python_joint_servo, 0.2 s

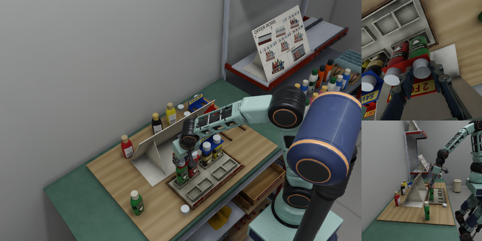R joints -31 11 -4 119 -19 36 -129, 474 165 186, 34 -6 -94, 16 99 0, 35. Torso joints 374. Base. Camera -199 662 1239, 57 -43 -70, -65 -76 -6
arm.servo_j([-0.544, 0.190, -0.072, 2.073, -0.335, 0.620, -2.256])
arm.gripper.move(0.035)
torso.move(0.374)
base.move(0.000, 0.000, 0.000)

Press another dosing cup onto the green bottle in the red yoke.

arm.servo_j([-0.606, 0.196, -0.131, 2.072, -0.325, 0.617, -2.257])
arm.gripper.move(0.026)
